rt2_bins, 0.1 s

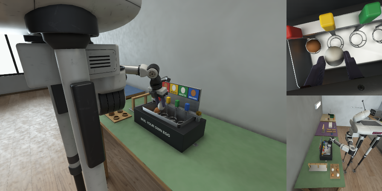R 630 92 946, 33 0 -94, 0 -100 0, 39. Base. Camera 46 -418 1275, 62 71 -33, 76 -66 -1

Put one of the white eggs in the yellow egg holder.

0 131 127 120 128 128 128 172 128 128 128
